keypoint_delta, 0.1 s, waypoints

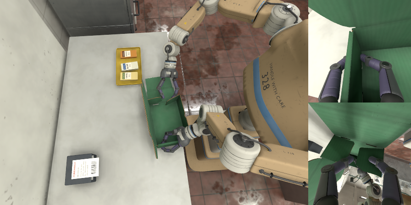R 74 809 364, -6 59 -80, 95 28 13, 38, tips 0 -23 144, 0 31 147. L 50 844 118, -73 62 -27, -21 17 96, 2, tips 0 8 142, 0 -11 145. Base. Camera 867, 1 93 38, 100 -1 0

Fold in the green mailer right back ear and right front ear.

R498501510478496502509504500t500484503i500500500 L504507496499501507496503516t500481489i500540473 B500499500
